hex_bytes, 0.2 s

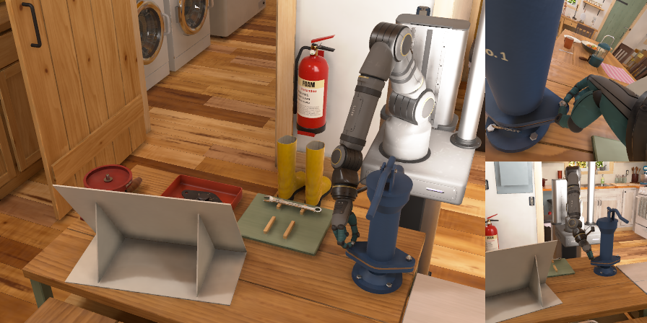R 245 959 1137, 32 90 -30, -64 -3 -77, 4, tips 14 26 91, 15 48 91, 5 38 53. Base. Camera 1035, -1 53 85, 100 2 0

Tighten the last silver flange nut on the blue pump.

8088078066CF8E5AB4FFF800800800800800800800800800800800800
